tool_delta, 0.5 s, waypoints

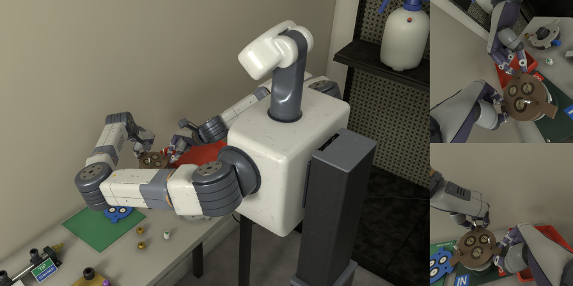R -160 1104 1371, -53 82 -21, -35 2 94, 5, tips 16 32 124, 16 60 125, 7 44 63, -10 41 57, -22 41 51. L -261 1099 1386, -21 97 15, -64 -2 -77, 4, tips 15 -33 124, 17 -61 125, 6 -44 63, -10 -42 56, -22 -41 51. Base. Camera 1227, -1 61 80, 100 1 0

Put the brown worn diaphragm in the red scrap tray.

R502500496500504501495t503520493i504480492m500500500r500500500l500500499 L500500500500500500496t503478492i501520492m500499499r500498499l500499499
